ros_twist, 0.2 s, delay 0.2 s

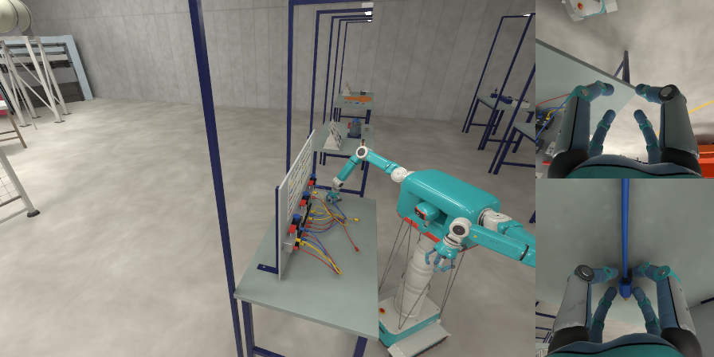R 216 -713 15, 0 -24 -97, 69 -71 18, 33, tips 0 -21 122, 22 0 122, 0 25 123, -25 0 123. L 378 268 319, 20 -5 -98, -54 83 -15, 44, tips 0 28 123, 29 0 123, 0 -29 123, -29 0 123. Base. Camera 1360 758 1230, -32 -81 -48, -92 38 -2

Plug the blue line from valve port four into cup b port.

right_twist: {linear: {x: 0.005, y: 0.017, z: 0.017}, angular: {x: 0.00, y: 0.00, z: 0.03}}
right_gripper: {position: 0.035}
right_thumb: {thumb_x: 0.000, thumb_y: 0.033, thumb_z: 0.001}
right_index: {index_x: -0.028, index_y: 0.000, index_z: 0.001}
right_middle: {middle_x: 0.000, middle_y: -0.027, middle_z: -0.001}
right_ring: {ring_x: 0.020, ring_y: 0.000, ring_z: -0.002}
left_twist: {linear: {x: 0.000, y: 0.000, z: 0.000}, angular: {x: 0.00, y: 0.00, z: 0.00}}
left_gripper: {position: 0.044}
left_thumb: {thumb_x: 0.000, thumb_y: 0.000, thumb_z: 0.000}
left_index: {index_x: 0.000, index_y: 0.000, index_z: 0.000}
left_middle: {middle_x: 0.000, middle_y: 0.000, middle_z: 0.000}
left_ring: {ring_x: 0.000, ring_y: 0.000, ring_z: 0.000}
cmd_vel: {linear: {x: 0.000, y: 0.000}, angular: {z: 0.00}}
